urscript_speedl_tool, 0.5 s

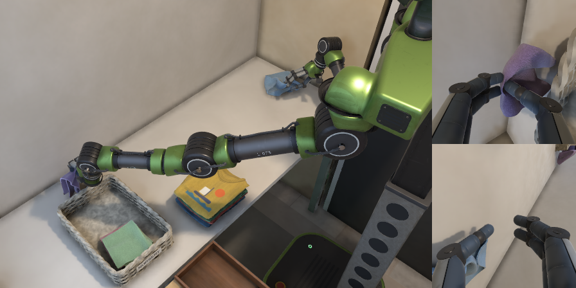R 340 1102 1438, -77 62 -14, -57 -78 -27, 30, tips 0 -24 146, 12 23 147, -12 22 147. L -475 1087 926, -62 54 58, 39 84 -37, 1, tips 0 9 142, 12 -8 144, -12 -9 145. Base. Camera 2050, 1 72 70, 100 -1 0

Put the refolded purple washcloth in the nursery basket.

speedl(in_tool([0.000, 0.000, 0.000, 0.00, 0.00, 0.00]), a=5) # right
rq_move(195) # right
set_thumb([0.000, 0.000, 0.000]) # right
set_index([0.000, 0.000, 0.000]) # right
set_middle([0.000, 0.000, 0.000]) # right
speedl(in_tool([-0.003, 0.045, -0.016, -0.23, 0.01, -0.01]), a=5) # left
rq_move(255) # left
set_thumb([0.000, 0.000, 0.000]) # left
set_index([0.000, 0.000, 0.000]) # left
set_middle([0.000, 0.000, 0.000]) # left
set_base([0.000, 0.000, 0.000])
